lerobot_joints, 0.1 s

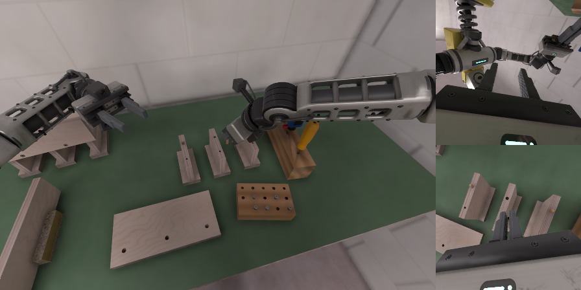R joints 87 34 -106 107 -119 44 37, 482 -25 148, 38 42 -82, 74 -67 0, 6. L joints 54 41 -54 63 -29 111 87, 410 185 270, -58 -82 0, 82 -58 0, 42. Torso joints 467. Base. Head 0 50. Camera 117 1 536, 64 0 -77, 1 -100 0
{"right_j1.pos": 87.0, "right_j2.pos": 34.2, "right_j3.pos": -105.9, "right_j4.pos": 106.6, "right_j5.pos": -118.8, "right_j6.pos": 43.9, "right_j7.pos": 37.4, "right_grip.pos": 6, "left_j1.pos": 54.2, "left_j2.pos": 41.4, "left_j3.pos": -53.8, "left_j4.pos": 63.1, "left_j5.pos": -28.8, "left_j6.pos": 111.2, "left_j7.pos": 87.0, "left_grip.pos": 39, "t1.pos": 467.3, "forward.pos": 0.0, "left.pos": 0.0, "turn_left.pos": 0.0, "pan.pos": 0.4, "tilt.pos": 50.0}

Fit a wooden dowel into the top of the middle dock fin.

{"right_j1.pos": 87.0, "right_j2.pos": 31.3, "right_j3.pos": -105.0, "right_j4.pos": 103.9, "right_j5.pos": -118.8, "right_j6.pos": 44.8, "right_j7.pos": 38.4, "right_grip.pos": 0, "left_j1.pos": 54.2, "left_j2.pos": 41.4, "left_j3.pos": -53.8, "left_j4.pos": 63.2, "left_j5.pos": -28.8, "left_j6.pos": 111.1, "left_j7.pos": 87.0, "left_grip.pos": 39, "t1.pos": 467.3, "forward.pos": -0.1, "left.pos": 0.0, "turn_left.pos": 0.0, "pan.pos": 0.6, "tilt.pos": 50.0}
